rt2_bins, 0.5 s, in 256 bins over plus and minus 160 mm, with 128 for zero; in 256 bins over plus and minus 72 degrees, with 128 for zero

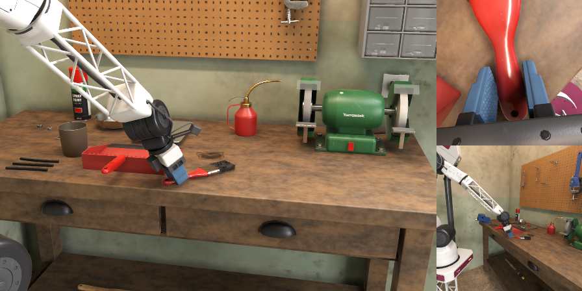R 552 200 20, 44 1 -90, 1 -100 0, 30. Camera -22 -847 551, 52 78 -35, 83 -56 0

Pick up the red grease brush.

0 121 146 192 127 144 142 251
